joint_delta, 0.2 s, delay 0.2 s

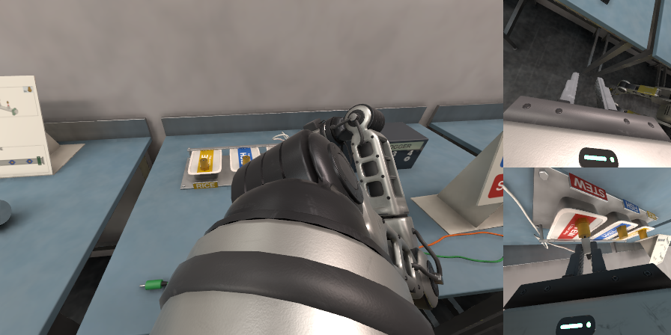R joints -41 10 103 119 -99 85 148, 58 -600 103, 68 -37 -64, 49 87 1, 15. L joints 62 39 -41 66 -87 89 -43, 570 222 105, 12 -63 -77, -89 -41 20, 32. Torso joints 416. Base. Head -77 38. Camera 59 -83 422, 17 -77 -61, -98 -22 0

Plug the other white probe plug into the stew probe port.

R505496490497492496494486 L501499499500499501502500 B500500500
